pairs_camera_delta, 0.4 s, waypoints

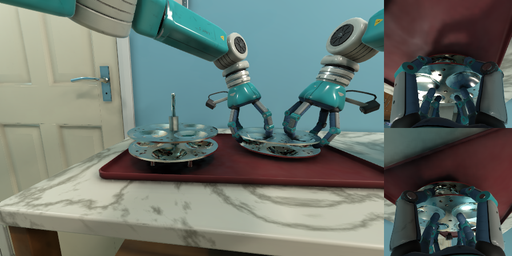R 261 18 402, -32 90 30, -87 -15 -47, 60, tips 0 -40 123, 39 0 123, 0 33 122, -33 0 122. L 162 11 438, 32 95 7, -37 6 93, 80, tips 0 47 123, 47 0 123, 0 -47 123, -46 0 123. Base. Head 22 11. Camera 140, 0 -98 -20

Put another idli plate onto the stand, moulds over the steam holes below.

R: position x=-15 y=-47 z=-17 rotation rx=-0.1 ry=+4.9 rz=+1.1 grip=+20 thumb thumb_x=+0 thumb_y=-8 thumb_z=+1 index index_x=+11 index_y=+0 index_z=+1 middle middle_x=+0 middle_y=+12 middle_z=+1 ring ring_x=-12 ring_y=+0 ring_z=+1 | L: position x=-9 y=-48 z=-10 rotation rx=-0.1 ry=+5.0 rz=+0.9 grip=-2 thumb thumb_x=+0 thumb_y=-2 thumb_z=+0 index index_x=-1 index_y=+0 index_z=+0 middle middle_x=+0 middle_y=+0 middle_z=+0 ring ring_x=-1 ring_y=+0 ring_z=+0 | base forward=+0 left=+0 turn_left=+0.0
